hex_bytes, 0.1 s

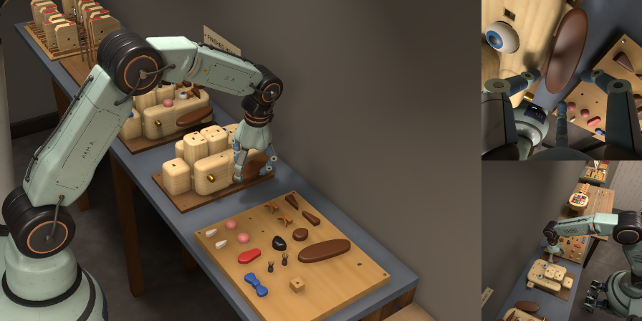R 32 873 1149, -12 99 2, 55 8 -83, 69, tips 0 -46 146, 36 21 147, -36 21 147. Base. Camera 957, 1 59 80, 100 -2 0

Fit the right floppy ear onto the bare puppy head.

7C88377887F480D7A09628008538067C17D97FF83F7DA7FF800800800
